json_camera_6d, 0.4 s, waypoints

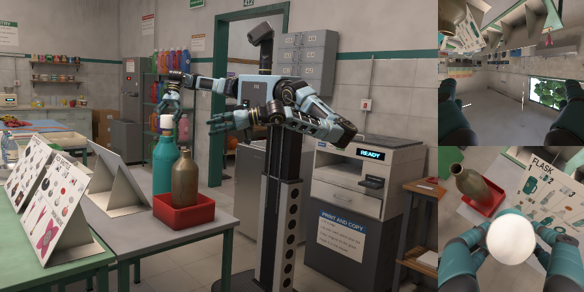R -243 -130 1629, -15 96 -22, -96 -9 27, 58, tips 19 -37 131, 19 37 131, -19 38 131, -19 -38 131. L -28 -72 1176, -97 17 14, -11 19 -98, 112, tips 18 86 119, 19 -87 118, -19 -87 119, -19 87 119. Base. Camera 590, 5 -98 -19
{"right": {"position": [-0.243, -0.130, 1.629], "rotation": [-0.242, -0.250, -0.937, -0.959, -0.089, 0.271], "gripper": 0.058, "thumb": [0.019, -0.037, 0.131], "index": [0.019, 0.037, 0.131], "middle": [-0.019, 0.038, 0.131], "ring": [-0.019, -0.038, 0.131]}, "left": {"position": [-0.028, -0.072, 1.176], "rotation": [0.197, 0.966, 0.166, -0.108, 0.190, -0.976], "gripper": 0.112, "thumb": [0.018, 0.086, 0.119], "index": [0.019, -0.087, 0.118], "middle": [-0.019, -0.087, 0.119], "ring": [-0.019, 0.087, 0.119]}, "base": [0.000, 0.000, 0.000]}

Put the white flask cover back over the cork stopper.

{"right": {"position": [-0.244, -0.127, 1.612], "rotation": [-0.228, -0.258, -0.939, -0.961, -0.093, 0.259], "gripper": 0.043, "thumb": [0.019, -0.029, 0.130], "index": [0.019, 0.024, 0.129], "middle": [-0.019, 0.025, 0.130], "ring": [-0.019, -0.025, 0.129]}, "left": {"position": [-0.027, -0.073, 1.177], "rotation": [0.197, 0.966, 0.166, -0.109, 0.190, -0.976], "gripper": 0.112, "thumb": [0.018, 0.087, 0.118], "index": [0.019, -0.087, 0.118], "middle": [-0.019, -0.087, 0.119], "ring": [-0.019, 0.087, 0.119]}, "base": [0.000, 0.000, 0.000]}
